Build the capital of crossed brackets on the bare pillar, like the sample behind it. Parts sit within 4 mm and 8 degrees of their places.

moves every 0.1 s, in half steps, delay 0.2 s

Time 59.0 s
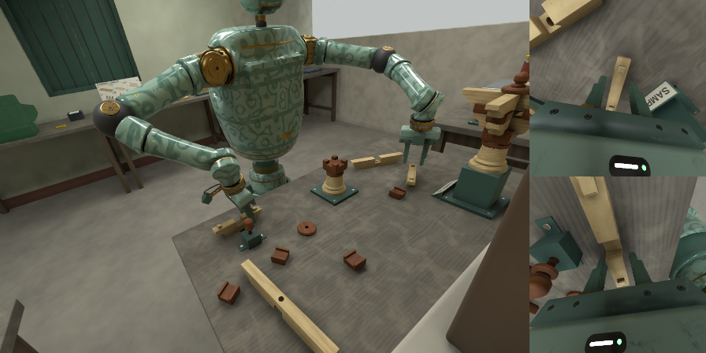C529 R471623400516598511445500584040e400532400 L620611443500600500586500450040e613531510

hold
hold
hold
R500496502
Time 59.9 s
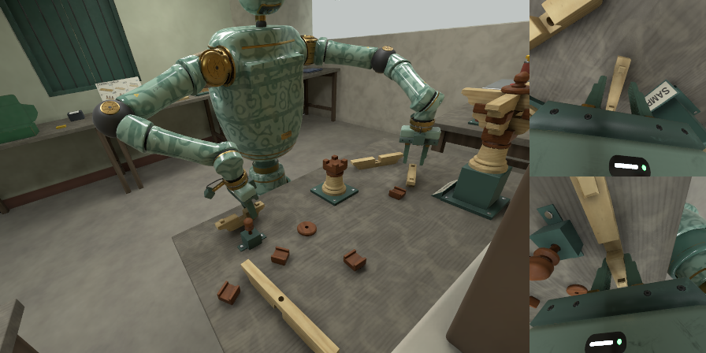C529 R474618402516598510445500584023e401532399 L620611443500600500586500450040e613531510

R592448536
R592450538
R592452536
R592454536
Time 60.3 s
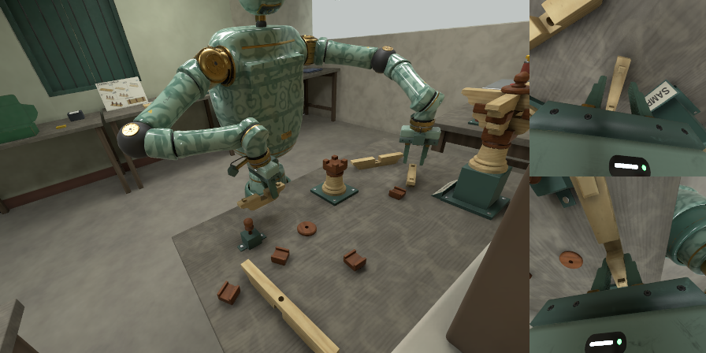C529 R494607410516598511445500584023e411546397 L620611443500600500586500450040e613531510

R594456539
R594458539
R594458539
R594460539500502498500
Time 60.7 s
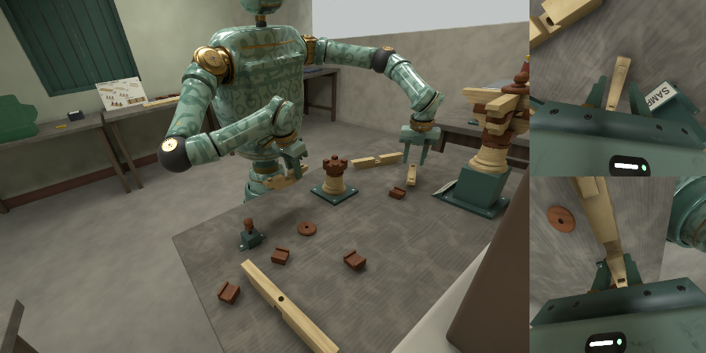C529 R514597419516598511445500584023e435557392 L620611443500600500586500450040e613531510

R596464539e621494500
R598468539e620492510
R597472541e613488519
R588482538e595490527
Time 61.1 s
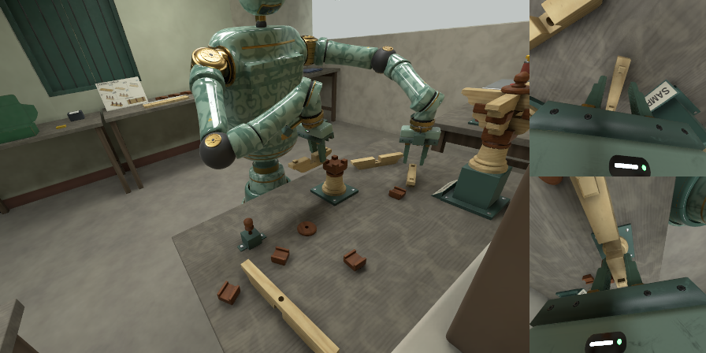C529 R536589428516598511446500584023e462557390 L620611443500600500586500450040e613531510

R573496530e575498530
R548510518e543510526
R523518509e515514520
R506514503e503512510
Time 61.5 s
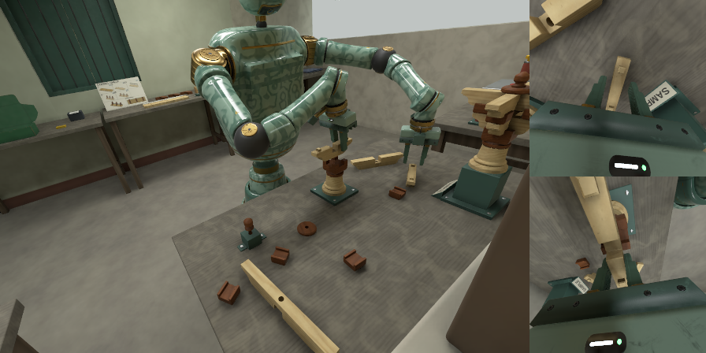C529 R553587435516598511446500584023e483555395 L620611443500600500586500450040e613531511

Re499504504
hold
hold
hold
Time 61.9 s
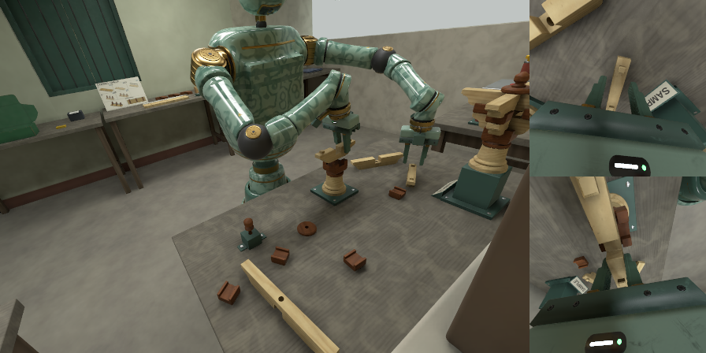C529 R555589436517598511446500584023e485557398 L620611443500600500586500450040e613531510

hold
R500498500498500502500
hold
R500500502500500500500
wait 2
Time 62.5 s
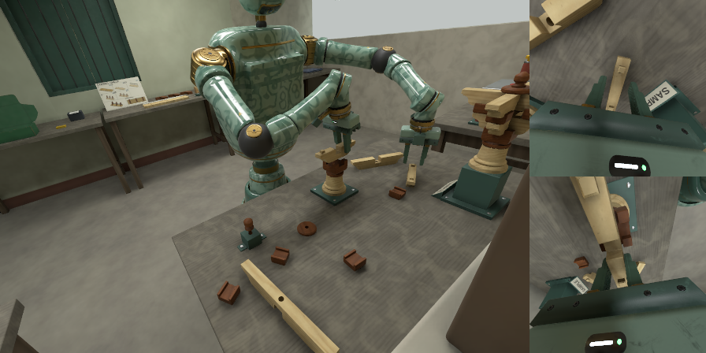C529 R555589436516598510446500584023e486556398 L620611443500600500586500450040e613531510

R498502502 L500504498
R500504502 L501510494
R500506502 L501512496
R500506500 L500516498
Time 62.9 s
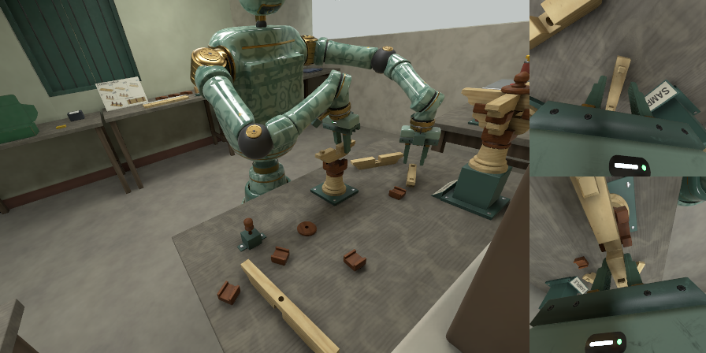C529 R555589436516598510446500584023e485557398 L620612442500600500586500450040e613531510

R498508500 L500534502
R498508500 L498550502
R500510500 L498546500500500500500
R500512502 L500530500
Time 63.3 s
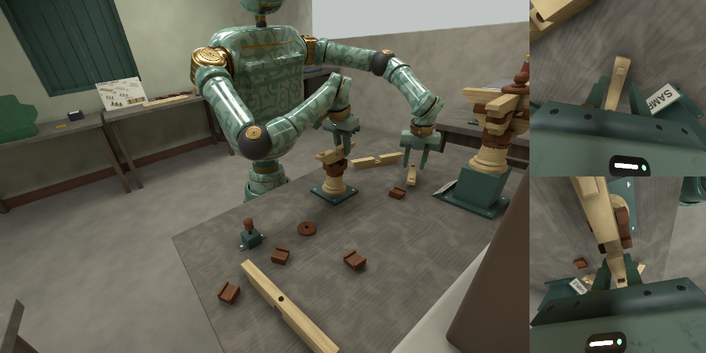C529 R555591436516598511446500584023e485558399 L620617442500600500586501450040e611534509

R500510502 L500514500
hold
R500500500
L500500502
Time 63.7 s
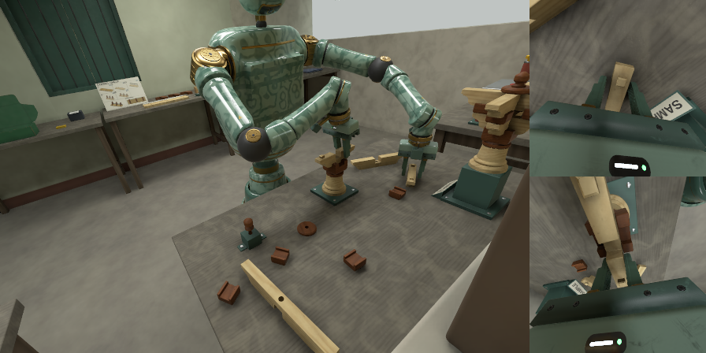C529 R555594436516598510446500584023e484559399 L620624442499600501586501450040e609539507

hold
hold
hold
hold
